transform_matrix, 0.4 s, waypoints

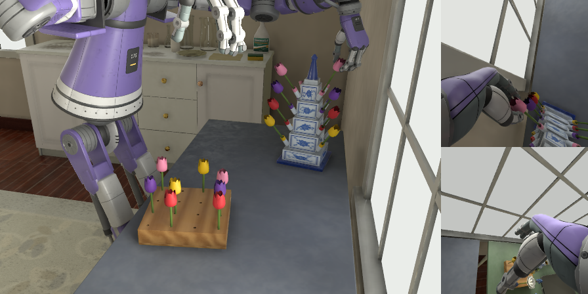R 538 -430 526, 0 0 -100, 97 -26 0, 96, tips 15 -12 123, 21 106 124, 4 106 125, -13 107 122. L 579 273 363, -33 32 -89, -78 44 44, 22, tips 15 -28 125, 24 -65 126, 7 -65 125, -10 -41 64. Base. Camera 836 -944 622, -43 81 -40, 88 47 1
right matrix: 0.257 0.966 0.002 0.538 0.966 -0.257 -0.003 -0.430 -0.003 0.003 -1.000 0.526; gripper: 0.096; thumb: 0.015 -0.012 0.123; index: 0.021 0.106 0.124; middle: 0.004 0.106 0.125; ring: -0.013 0.107 0.122
left matrix: -0.528 -0.783 -0.329 0.579 -0.843 0.435 0.316 0.273 -0.104 0.444 -0.890 0.363; gripper: 0.022; thumb: 0.015 -0.028 0.125; index: 0.024 -0.065 0.126; middle: 0.007 -0.065 0.125; ring: -0.010 -0.041 0.064
base: 0.000 0.000 0.000

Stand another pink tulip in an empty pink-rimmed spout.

right matrix: 0.257 0.966 0.002 0.538 0.966 -0.257 -0.004 -0.430 -0.003 0.003 -1.000 0.526
left matrix: -0.528 -0.783 -0.329 0.576 -0.843 0.435 0.315 0.275 -0.104 0.444 -0.890 0.357; gripper: 0.020; thumb: 0.015 -0.030 0.124; index: 0.024 -0.064 0.125
